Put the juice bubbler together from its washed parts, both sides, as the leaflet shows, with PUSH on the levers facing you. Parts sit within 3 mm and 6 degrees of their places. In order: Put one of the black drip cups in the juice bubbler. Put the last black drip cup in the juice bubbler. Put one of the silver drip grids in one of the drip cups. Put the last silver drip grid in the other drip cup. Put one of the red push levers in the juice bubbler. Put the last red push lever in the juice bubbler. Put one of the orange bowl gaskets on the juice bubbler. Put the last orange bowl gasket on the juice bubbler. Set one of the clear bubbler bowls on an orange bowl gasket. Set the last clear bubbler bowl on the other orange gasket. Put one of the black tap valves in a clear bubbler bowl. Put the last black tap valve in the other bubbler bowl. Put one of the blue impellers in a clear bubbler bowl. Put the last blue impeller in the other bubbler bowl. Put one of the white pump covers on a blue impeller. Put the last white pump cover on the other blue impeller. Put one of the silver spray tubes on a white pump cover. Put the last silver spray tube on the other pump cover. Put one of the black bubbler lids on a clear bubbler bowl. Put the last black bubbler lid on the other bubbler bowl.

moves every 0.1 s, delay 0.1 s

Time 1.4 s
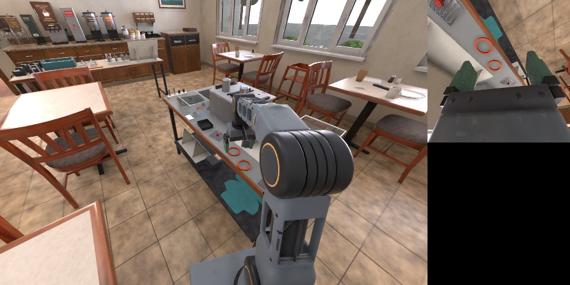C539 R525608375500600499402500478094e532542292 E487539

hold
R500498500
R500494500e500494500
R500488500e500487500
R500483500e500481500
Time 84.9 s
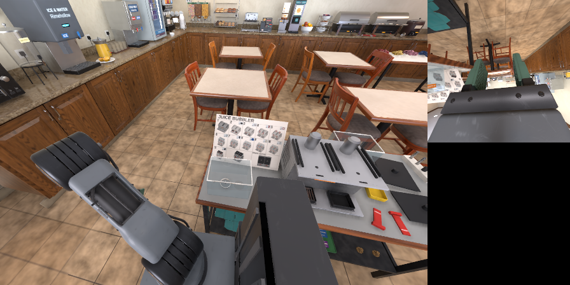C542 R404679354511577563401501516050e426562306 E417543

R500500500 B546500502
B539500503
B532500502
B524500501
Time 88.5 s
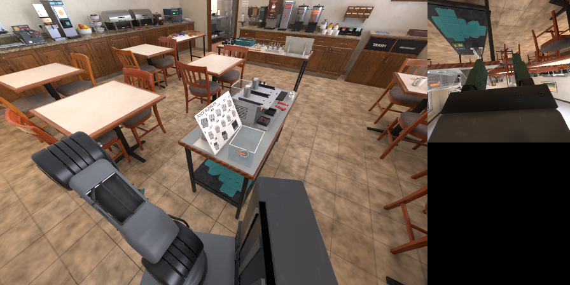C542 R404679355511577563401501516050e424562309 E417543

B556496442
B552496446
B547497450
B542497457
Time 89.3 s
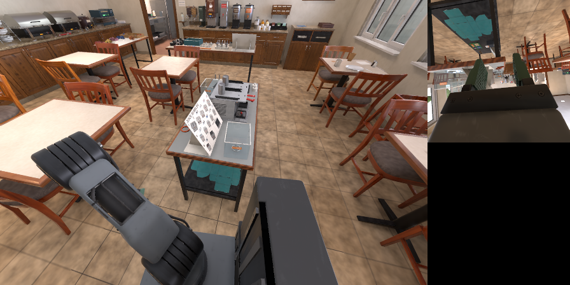C542 R404679355511577563401501516050e426562307 E417543

B518499485
R499500500 B513499489
B507499495
hold
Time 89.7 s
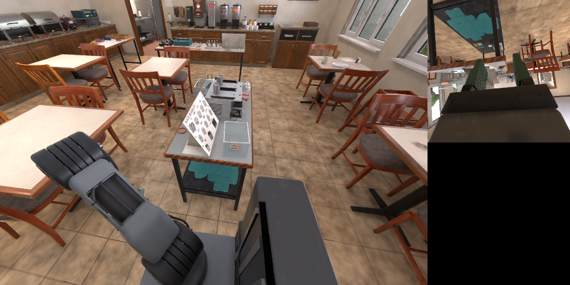C542 R404679354511577563401501516050e426562306 E417543

hold
hold
hold
B501500499
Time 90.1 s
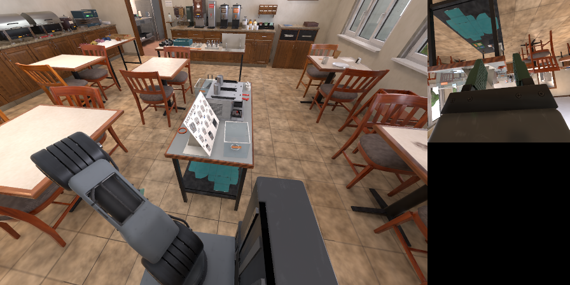C542 R404679354510577563401501516050e426562306 E417543

B504500497
B508500493
B513500489
B518500486
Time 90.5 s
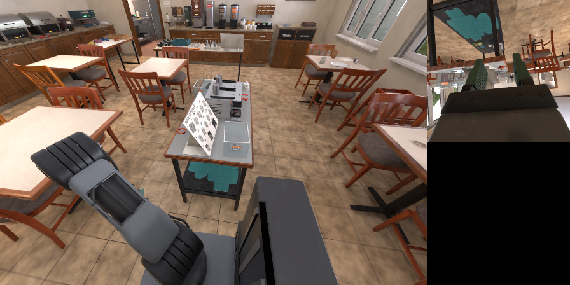C542 R403679354510577563401501516050e426562306 E417543

B523500483
B527500480
B532500476
B536500472
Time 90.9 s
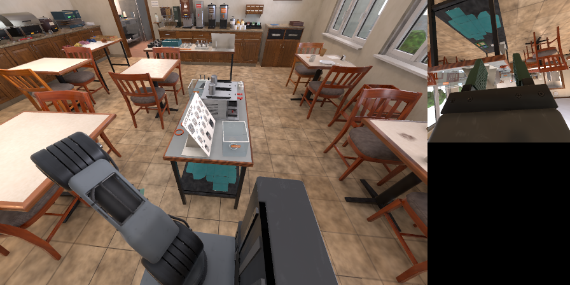C542 R403679354510577563401501516050e426562306 E417543

B540499466
R500500501 B544499461
B548499459
B551499456
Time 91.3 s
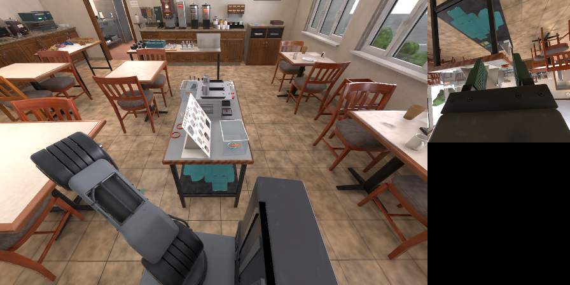C542 R404679355510577563401501516050e424562308 E417543

B554498450
B557498446
B561497444
B564497442
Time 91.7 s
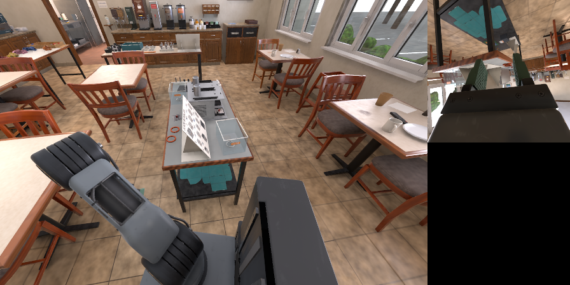C542 R404679355510577563401501516050e423562308 E417543

B566497440
B568496438
B570496435
B571496435
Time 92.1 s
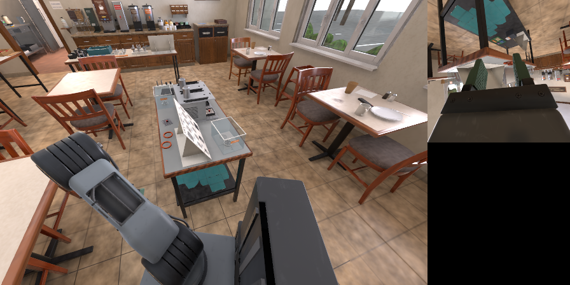C542 R404679355510577563401501516050e423562309 E417543

R501500500 B573496434
B574495431
B575495432
B575495432
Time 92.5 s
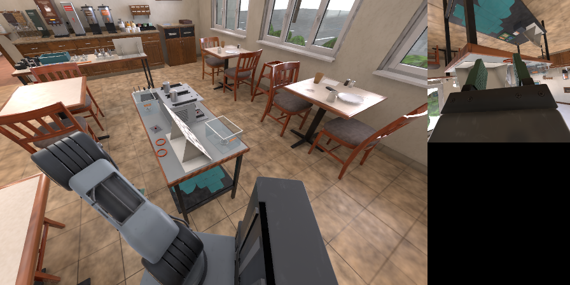C542 R404679355510577563401501516050e426562307 E417543

B575495433
R500500501 B575495432
B575495433
B573495434
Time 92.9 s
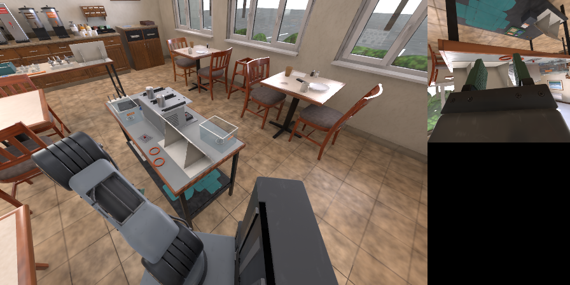C542 R404679355510577563401501516050e423562309 E417543

B572495435
B571495436
B569495438
B567495441
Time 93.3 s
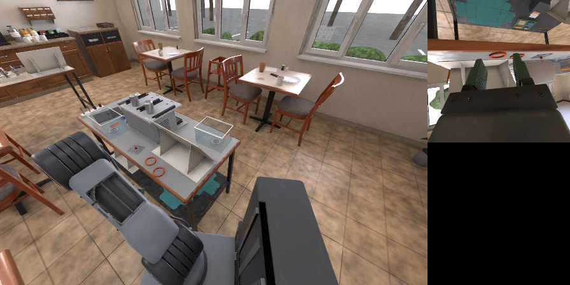C542 R404679355510577563401501516050e423562309 E417543

B565496444
B563496447
B559497449
B556497452
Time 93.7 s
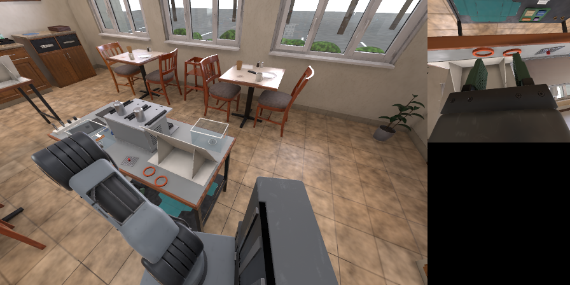C542 R404679355511577563401501516050e424562308 E417543

B553497454
B550497457
R500500500 B546498462
R500500499 B542498467
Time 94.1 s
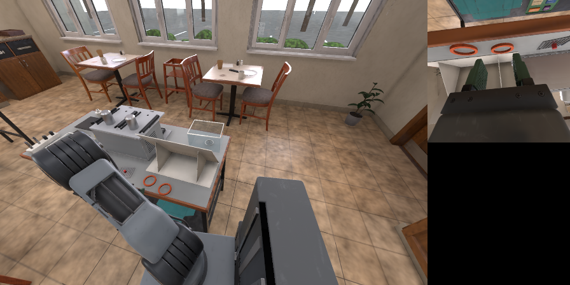C542 R404679355511577563401501516050e424562308 E417543

B538499470
B534499474
B529499478
B525499480
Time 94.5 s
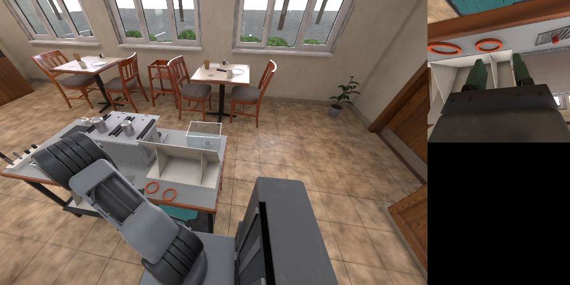C542 R404679354511577563401501516050e425562307 E417543

B521500485
B516500489
B511500492
B506500494
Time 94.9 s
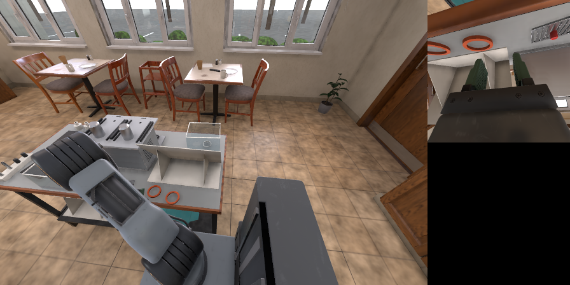C542 R404679354511577563401501516050e426562307 E417543

hold
hold
R496491503 B500500500
R489484507
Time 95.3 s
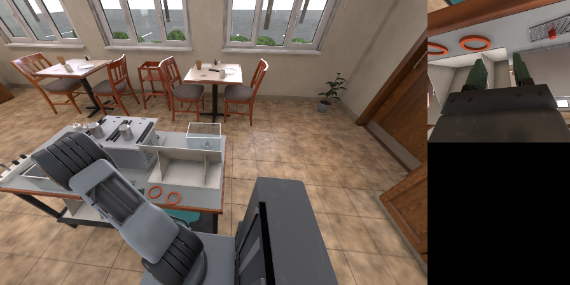C542 R404679354511577563401501516050e426561306 E417543

R477485515500499500500
R467491522501499500480
R461499526501499500500
R460506526500498500500
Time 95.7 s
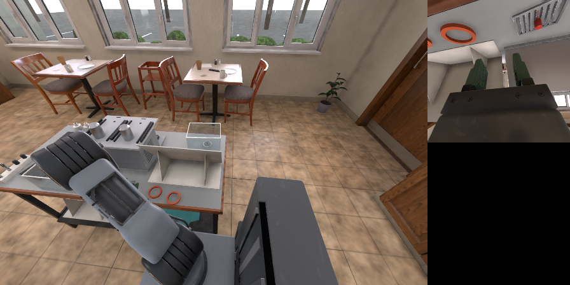C542 R392674362510576564401501515050e425564308 E417543

R463514524
R467521521
R478524513
R490522506
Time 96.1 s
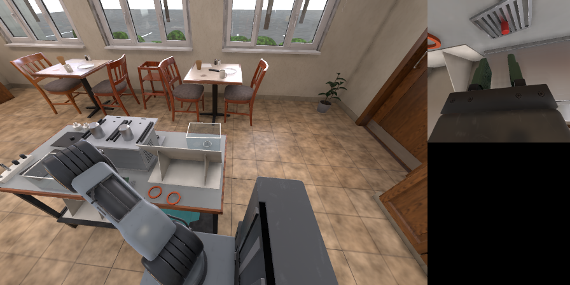C542 R377681372510577563401501514030e417577313 E417543

R497514502
hold
hold
hold
